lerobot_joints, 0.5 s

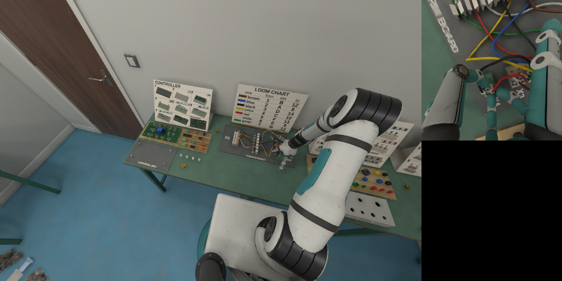R joints 16 50 105 22 22 36, 579 -107 896, 12 11 -99, 31 -95 -7, 19, tips 0 -19 132, 111 -36 131, 10 14 132, -10 14 133, -112 -37 129. Torso joints 827. Base. Camera 11 203 1760, 53 14 -83, 25 -97 0
{"j1.pos": 15.5, "j2.pos": 49.6, "j3.pos": 104.8, "j4.pos": 22.4, "j5.pos": 21.7, "j6.pos": 35.9, "grip.pos": 12, "thumb_x.pos": 0.0, "thumb_y.pos": -18.8, "thumb_z.pos": 132.1, "index_x.pos": 110.6, "index_y.pos": -35.9, "index_z.pos": 131.3, "middle_x.pos": 10.0, "middle_y.pos": 13.8, "middle_z.pos": 132.4, "ring_x.pos": -10.2, "ring_y.pos": 14.0, "ring_z.pos": 132.6, "little_x.pos": -112.3, "little_y.pos": -36.8, "little_z.pos": 129.3, "t1.pos": 826.8, "forward.pos": 0.0, "left.pos": 0.0, "turn_left.pos": 0.0}

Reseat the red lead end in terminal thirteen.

{"j1.pos": 15.6, "j2.pos": 46.1, "j3.pos": 106.3, "j4.pos": 20.5, "j5.pos": 23.6, "j6.pos": 37.9, "grip.pos": 12, "thumb_x.pos": 0.0, "thumb_y.pos": -18.3, "thumb_z.pos": 133.5, "index_x.pos": 113.2, "index_y.pos": -36.5, "index_z.pos": 128.7, "middle_x.pos": 9.9, "middle_y.pos": 13.5, "middle_z.pos": 132.2, "ring_x.pos": -10.3, "ring_y.pos": 14.1, "ring_z.pos": 133.2, "little_x.pos": -112.4, "little_y.pos": -36.9, "little_z.pos": 129.2, "t1.pos": 826.8, "forward.pos": 0.0, "left.pos": -0.1, "turn_left.pos": 0.0}
